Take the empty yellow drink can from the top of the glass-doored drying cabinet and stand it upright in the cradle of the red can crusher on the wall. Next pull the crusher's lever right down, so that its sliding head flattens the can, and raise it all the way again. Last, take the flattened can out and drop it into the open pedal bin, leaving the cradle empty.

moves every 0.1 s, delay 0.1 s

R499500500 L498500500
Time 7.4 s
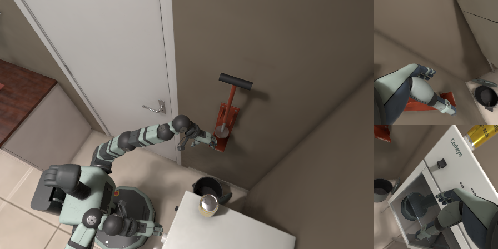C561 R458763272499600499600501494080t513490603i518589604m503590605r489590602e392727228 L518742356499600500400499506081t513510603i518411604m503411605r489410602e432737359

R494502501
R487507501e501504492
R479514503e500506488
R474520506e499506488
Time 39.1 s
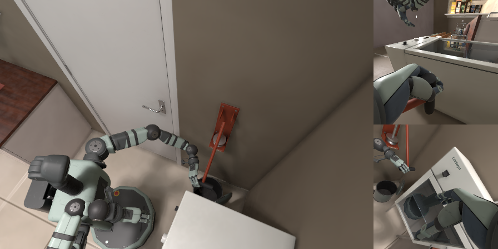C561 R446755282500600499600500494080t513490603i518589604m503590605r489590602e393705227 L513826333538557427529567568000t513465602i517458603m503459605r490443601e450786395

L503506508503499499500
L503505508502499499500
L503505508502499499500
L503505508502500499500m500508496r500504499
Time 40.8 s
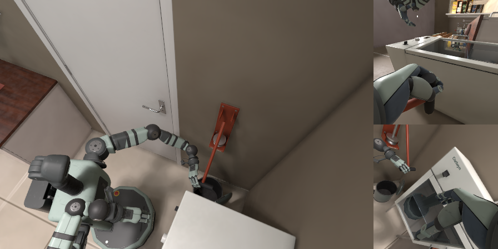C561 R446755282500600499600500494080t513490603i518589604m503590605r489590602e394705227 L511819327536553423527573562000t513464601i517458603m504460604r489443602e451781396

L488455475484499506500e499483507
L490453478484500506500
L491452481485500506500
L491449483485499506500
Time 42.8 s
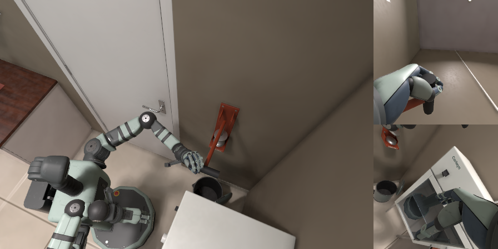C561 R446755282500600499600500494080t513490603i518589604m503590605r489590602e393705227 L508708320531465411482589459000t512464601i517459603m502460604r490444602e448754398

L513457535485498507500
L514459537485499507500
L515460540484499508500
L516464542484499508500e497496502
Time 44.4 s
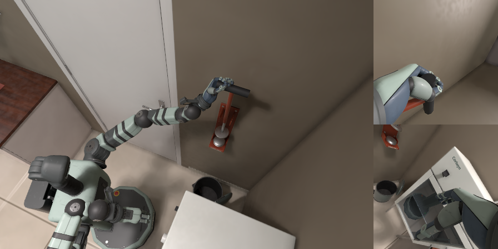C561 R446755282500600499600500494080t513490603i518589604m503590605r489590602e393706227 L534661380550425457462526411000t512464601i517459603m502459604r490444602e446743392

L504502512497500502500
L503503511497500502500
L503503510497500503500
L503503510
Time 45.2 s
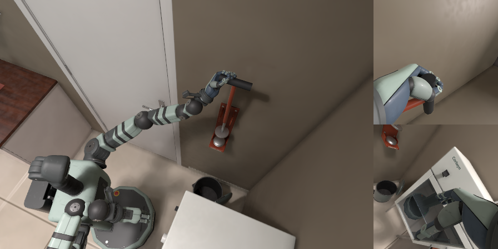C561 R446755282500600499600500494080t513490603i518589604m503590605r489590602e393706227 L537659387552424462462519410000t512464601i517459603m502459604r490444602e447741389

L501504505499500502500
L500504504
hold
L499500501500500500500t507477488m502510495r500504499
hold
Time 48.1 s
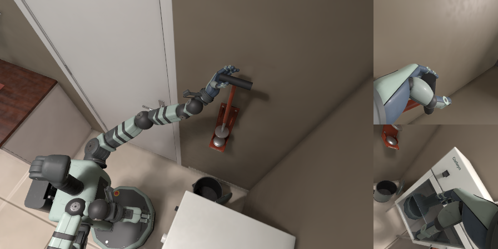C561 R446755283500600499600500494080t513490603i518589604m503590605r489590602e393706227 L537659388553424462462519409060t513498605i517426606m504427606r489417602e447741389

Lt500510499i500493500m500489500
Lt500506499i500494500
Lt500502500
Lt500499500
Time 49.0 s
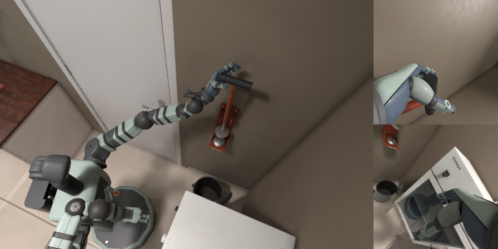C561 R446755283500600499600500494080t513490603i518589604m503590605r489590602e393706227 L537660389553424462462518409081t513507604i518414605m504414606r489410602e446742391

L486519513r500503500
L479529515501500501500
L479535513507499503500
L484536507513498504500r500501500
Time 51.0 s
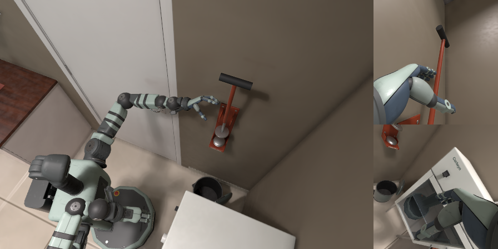C561 R446755283500600499600500494080t513490603i518589604m503590605r489590602e393706227 L525724389574516435449577461081t513507604i518414605m504414606r489414602e414759430

L497527493518498507500
L498527493518497507500
L498527492518497507500
L498528493517498507500
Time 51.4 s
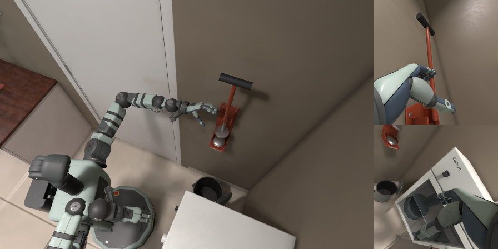C561 R446755283500600499600500494080t513490603i518589604m503590605r489590602e393706227 L525737387574540445442579481081t513507604i518414605m504414606r489414602e412759431

L498528493518498507500
L498528493518498507500
L498528492518498507500
L499528493518498507500
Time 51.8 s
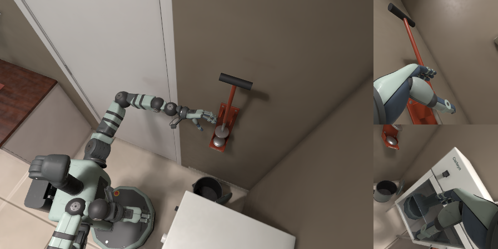C561 R446755283500600499600500494080t513490603i518589604m503590605r489590602e393706227 L524751385570560461434575500081t513507604i518414605m504414606r489414602e412757431

L500529493518497507500
L500529494518497507500
L499529494517498507500e509497495
L499530494517498507500e511497494
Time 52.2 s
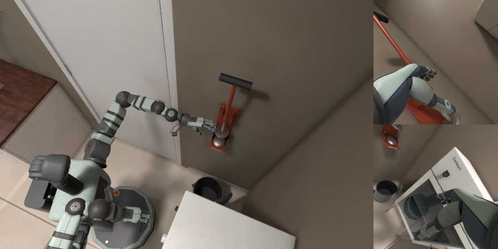C561 R446755283500600499600500494080t513490603i518589604m503590605r489590602e393706227 L525764383563575482427566516081t513507604i518414605m504414606r489414602e415755429

L501531495518497507500e513494492
L501531495518497507500
L501531495518497507500
L502530496518498507500
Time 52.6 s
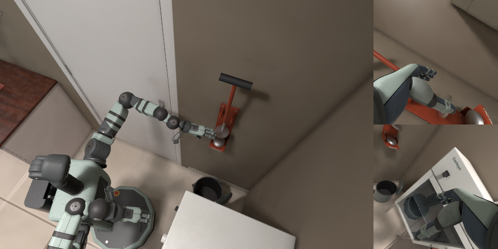C561 R446755283500600499600500494080t513490603i518589604m503590605r489590602e393706227 L525779382555583505419552529081t513507604i518414605m504414606r489414602e421752425

L502531497518498507500
L503532498518497506500
L504532499518497506500
L504532500518497507500
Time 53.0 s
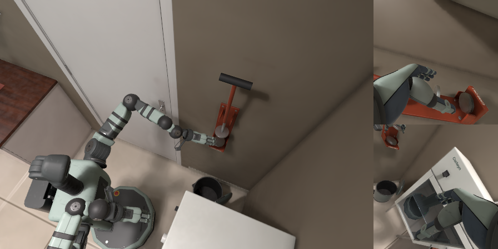C561 R446755283500600499600500494080t513490603i518589604m503590605r489590602e393706227 L526791382547584527414537537081t513507604i518414605m504414606r489414602e427750420

L504532501517497507500e524500478
L505533502517497507500e525505477
L506534503518497507500
L506533504518497506500
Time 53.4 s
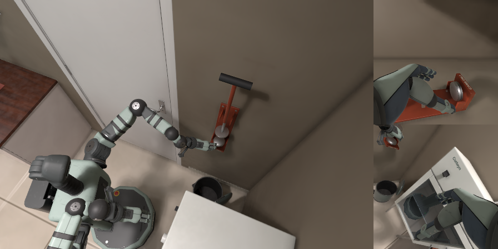C561 R446755283500600499600500494080t513490603i518589604m503590605r489590602e393706227 L529807384536577553410514540081t513507604i518414605m504414606r489414602e439750408

L505527504514498505500
L504519503510499503500
L501509502505499501500
hold
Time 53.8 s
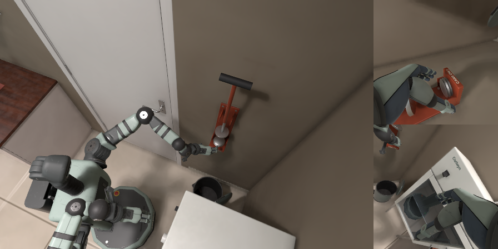C561 R446755283500600499600500494080t513490603i518589604m503590605r489590602e393706227 L531817386530568567408501539081t513507604i518414605m504414606r489414602e445752401

L498499500500500500500
hold
hold
hold
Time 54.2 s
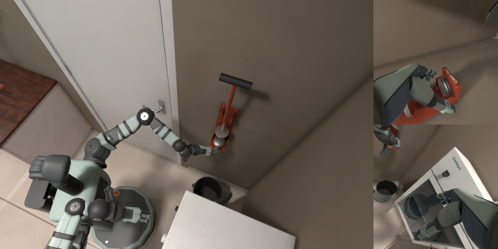C561 R446755283500600499600500494080t513490603i518589604m503590605r489590602e393706227 L531818386529567568408500539081t513507604i518414605m504414606r489414602e446752401

L500499499
L500499500
hold
hold
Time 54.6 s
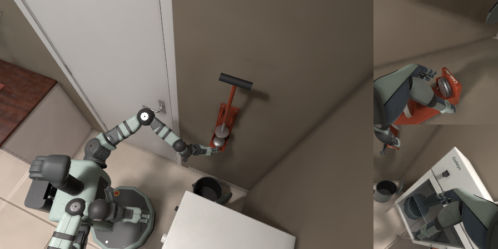C561 R446755283500600499600500494080t513490603i518589604m503590605r489590602e393706227 L531818386529567568408500539081t513507604i518414605m504414606r489414602e446752400

hold
L503499510
L508500522500499500500
L511500532
L513501535500499500500
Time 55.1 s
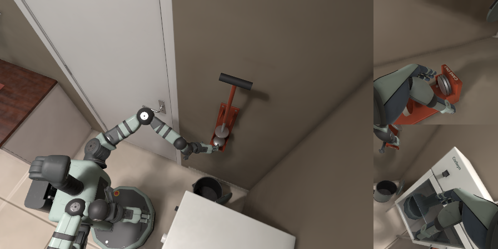C561 R446755283500600499600500494080t513490603i518589604m503590605r489590602e393706227 L534818393528567568408500538081t513507604i518414605m504414606r489414602e444753403

L511502530e498509507
L507504521500499500500
L503505511
L500504502
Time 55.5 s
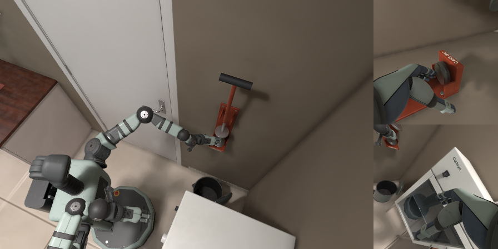C561 R446755283500600499600500494080t513490603i518589604m503590605r489590602e393706227 L538820405527567569407500537081t513507604i518414605m504414606r489414602e444756405

L497503494
L495502489
L494501488
L494501488i502501500
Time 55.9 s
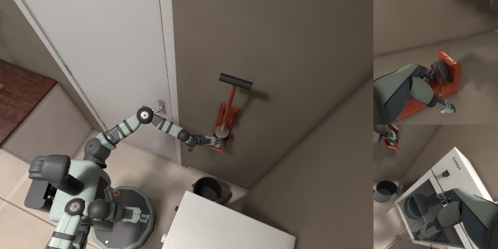C561 R446755283500600499600500494080t513490603i518589604m503590605r489590602e393706227 L538821403528567569407501537081t513507604i516413605m504414606r489414602e444756405

L495501489i503501500
L496500492
L497496494
L500493494i503502501
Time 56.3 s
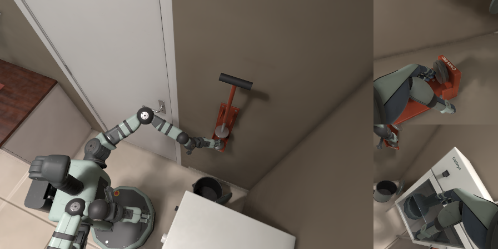C561 R446755283500600499600500494080t513490603i518589604m503590605r489590602e393706227 L536821399528567569407501537081t513507604i517413604m504414606r489414602e444755403

L508494487
L516497480i499500500
L519501478
L517506481
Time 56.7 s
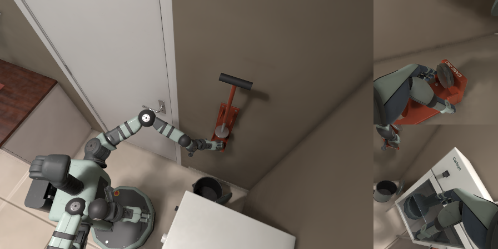C561 R446755283500600499600500494080t513490603i518589604m503590605r489590602e393706227 L541820393527568569407500537081t513507604i518415605m504414606r489414602e450756395

L510512490
L503515500
L502512509
L503505513
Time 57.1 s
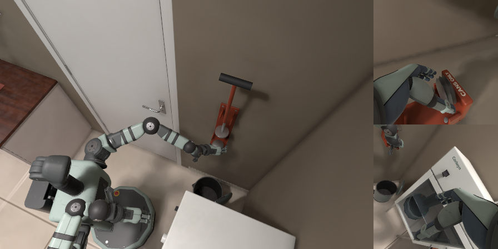C561 R446755283500600499600500494080t513490603i518589604m503590605r489590602e393706227 L545825390527567569407500537081t513507604i518414605m504414606r489414602e452759391

L502501509
L500500503
hold
hold
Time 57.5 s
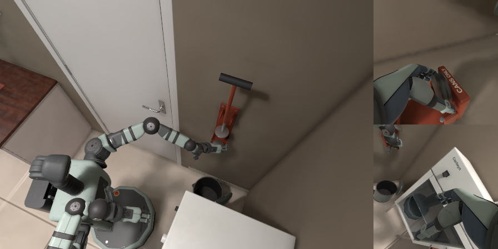C561 R446755283500600499600500494080t513490603i518589604m503590605r489590602e393706227 L546826393527568569407500537081t513507604i518414605m504414606r489414602e452760392

Lt500496501i500503501m500501500r500502500
Lt500493501i500506501m500504500r500505500
Li500506500r500505500
Lt500496500m500504500r500505500
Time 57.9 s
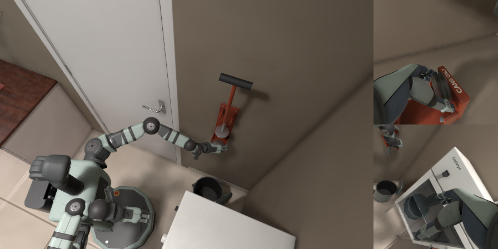C561 R446755283500600499600500494080t513490603i518589604m503590605r489590602e393706227 L546826393527567569407500537073t513503605i518419606m504417606r490417602e452760392

Lt500502500i500497500m500504500r500505500
Lt500502500m500504500r500505500
Lm500504500r500505500
Lm500505500r500505500
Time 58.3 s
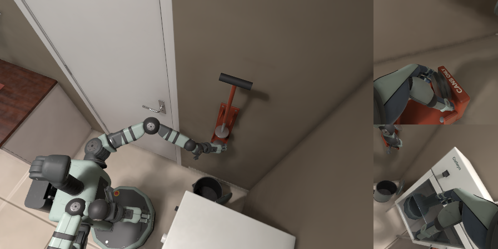C561 R446755283500600499600500494080t513490603i518589604m503590605r489590602e393706227 L546826393527567569407500537073t513504605i518416606m504421606r490423602e452760392

Li500499500m500505500r500505500
Lm499500500r500499500
Lt500494501i500503500
Lt500493501m500500499
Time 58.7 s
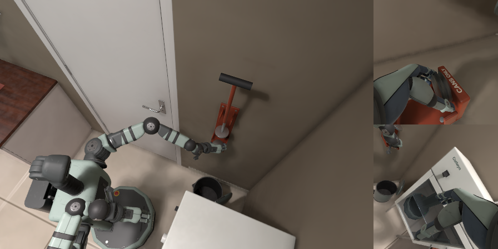C561 R446755283500600499600500494080t513490603i518589604m503590605r489590602e393706227 L546826393527567569407500537073t513505604i518415606m503424606r490426602e452760392

hold
Lm501504500
Li500502500
Lm500505500r500501500
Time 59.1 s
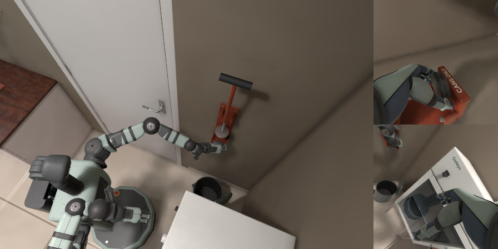C561 R446755283500600499600500494080t513490603i518589604m503590605r489590602e393706227 L546826393527567569407500537069t513501605i518418606m504422605r490425602e452760392

hold
L499498499e499505502
L498493496e499500500
L495488492e499495499
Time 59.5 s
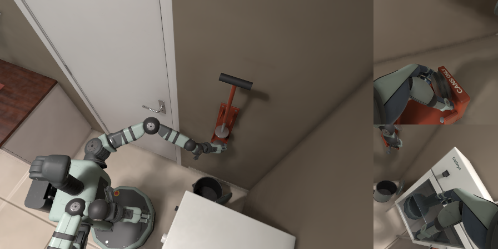C561 R446755283500600499600500494080t513490603i518589604m503590605r489590602e393706227 L546826393527567569407500537068t513502605i518420606m503423605r490426602e452760393

L491489480e500493495
L487497469
L485510462500501500500
L486522462500502500500
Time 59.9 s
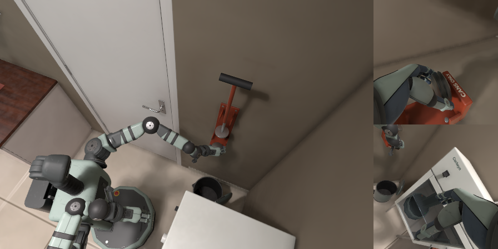C561 R446755283500600499600500494080t513490603i518589604m503590605r489590602e393706227 L543824383528567568407500537068t513502605i518420606m503423605r490426602e453758389

L490535469500503501500
L493543477500503501500t499495500
L495546482500503501500e507529486
L496547483500504500500
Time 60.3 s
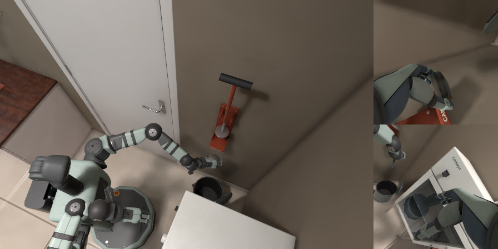C561 R446755283500600499600500494080t513490603i518589604m503590605r489590602e393706227 L539840370529568567409499541068t513502605i518420606m503423605r490426602e456768383

L496548484500504500500
L496548485500503500500
L496548486500503499500
L496548487500503499500
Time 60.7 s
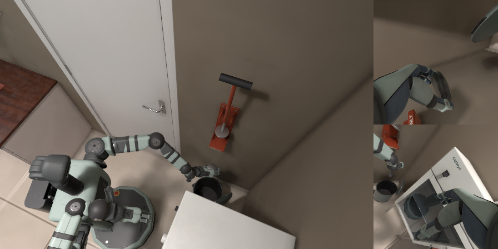C561 R446755283500600499600500494080t513490603i518589604m503590605r489590602e393705227 L538861364532568566411499545068t512502604i518420606m503423605r490426602e457781374

L496548489500504499500
L495548490500504499500e491544478
L493547490500505499500e487546479
L492545491500505500500e481546477
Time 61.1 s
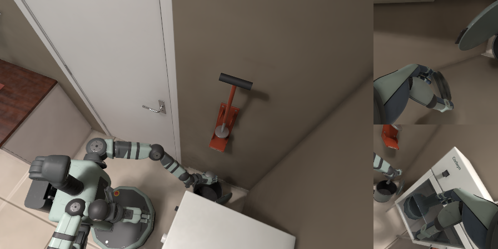C561 R446755283500600499600500494080t513490603i518589604m503590605r489590602e393706227 L536883359536567564413499550068t512502604i518420606m503423605r490426602e454799365

L493534493500504499500
L494522495500503499500
L497509498
L498502499
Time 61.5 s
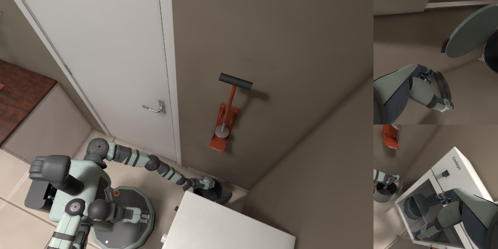C561 R446755282500600499600500494080t513490603i518589604m503590605r489590602e393706227 L534896356540567562416500555068t512502604i518420606m503423605r490426602e447812358

hold
hold
L499498501
hold
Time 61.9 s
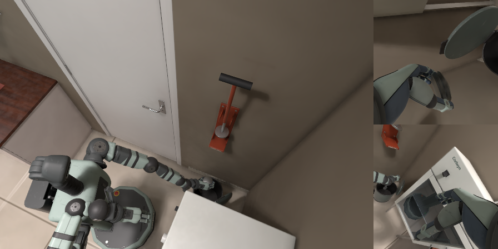C561 R446755283500600499600500494080t513490603i518589604m503590605r489590602e393706227 L534897356540567562416500555068t512502604i518420606m503423605r490426602e447812357

R499500500 L498499500
R499503500e502505499 L498502500e500504500
R499508500e501510499 L499507500e501509501
R499513500e501514500 L499512501e500514500
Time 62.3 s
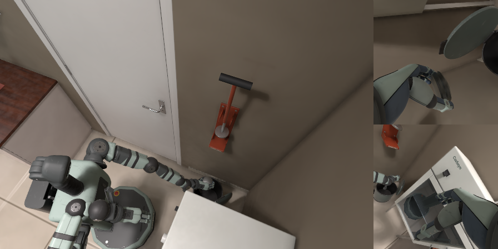C561 R446756282500600499600500494080t513490603i518589604m503590605r489590602e393706227 L534898356540567562416500555068t512502604i518420606m503423605r490426602e447813357

R498517501e501518500 L499516501e500518499
R498520501e501521500 L499519500e499522498
R499524500e502523499 L499523500e495529494
R499527500e503523498 L498527500e485540484
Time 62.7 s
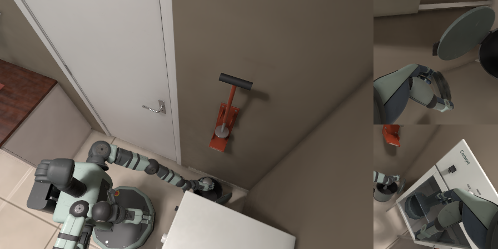C561 R446766283500600499600500494080t513490603i518589604m503590605r489590602e394716227 L534908356540567562416500554068t512502604i518420606m503423605r490426602e446824357

R499524500e502522499 L498524500e490533490
R498522500e502521499 L498521500e494527494
R498521501e502522499 L500519501e498523498
R499521501e501522500 L498520500e501520501
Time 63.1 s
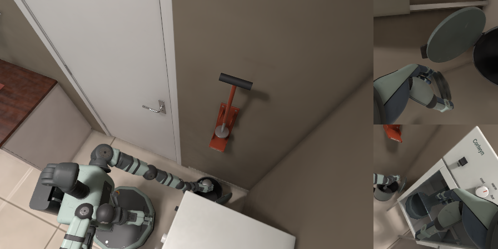C561 R446777282500600499600500494080t513490603i518589604m503590605r489590602e394726226 L534919356540567562416500555068t512502604i518420606m503423605r490426602e443837353

R499521501e501521500 L499519501e500521500
R499519500e501521500 L498519501e503518503
R499520500e501522500 L498520500e501520501
R499521500e501522499 L499519501i499501500m501504500e498523498
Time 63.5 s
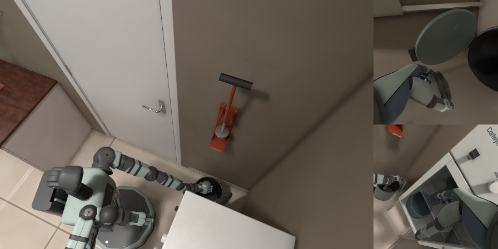C561 R446786282500600499600500494080t513490603i518589604m503590605r489590602e394735227 L534927356540567562416500555068t512502604i518420606m503423605r490426602e444846354

R499521500e501521500 L498520500e500521501
R499520501e501521500 L499519500e500521500
R499521501e501521500 L499520501e498524497
R498522500e501522499 L498521500e498524498
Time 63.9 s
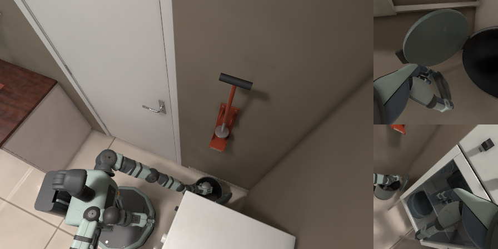C561 R446795283500600499600500494080t513490603i518589604m503590605r489590602e394745227 L534937356540567562416500555068t512502604i517420605m504423605r490426602e443856353

R498521500e501522499 L498520500e499522499
R499520500e502521500 L498519500e500520500
R499520501e502521500 L499519500e500520500
R499520501e501522500 L499519501e500521501
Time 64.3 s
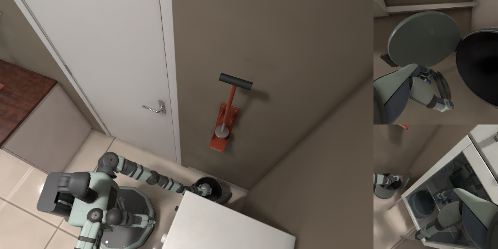C561 R446805282500600499600500494080t513490603i518589604m503590605r489590602e394754227 L534946356540567562416500555068t512502604i517420605m504423605r490426602e443865353

R499521500e501521500 L498520500e499522499
R499520500e501521499 L498519500e501519501
R499519500e501521500 L499519500e502518502
R499520501e501522500 L499519501e502519502
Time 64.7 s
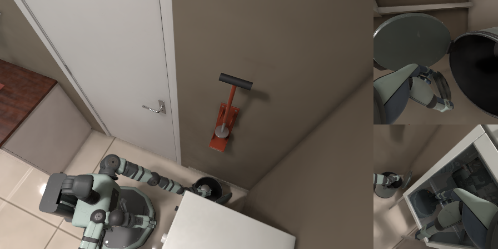C561 R446814282500600499600500494080t513490603i518589604m503590605r489590602e394763227 L534956356540567562416500555068t512502604i517420605m504423605r490426602e444874354

R499520501e500521500 L499518501e505516506
R499516500e499520500 L499514500e510508511
R499511500e499517500 L499510500e509506509
R499507500e501510500 L499506501e503506503
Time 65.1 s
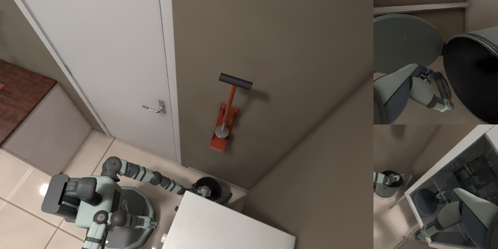C561 R446821282500600499600500494080t513490603i518589604m503590605r489590602e393772227 L534963356540567562416500555068t512502604i517420605m504423605r490426602e447878358

L499502500
L498500500
hold
hold
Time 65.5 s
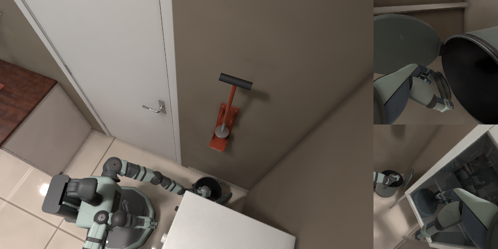C561 R446822282500600499600500494080t513490603i518589604m503590605r489590602e393773227 L534963356540567562416500555068t512502604i517420605m504423605r490426602e447879357

Lt500497500m500503500
Lt500499500m500501500
Lt500501500i500499500m500499500
Lr500499500
Lt500501500i500498500m500499500r500498500
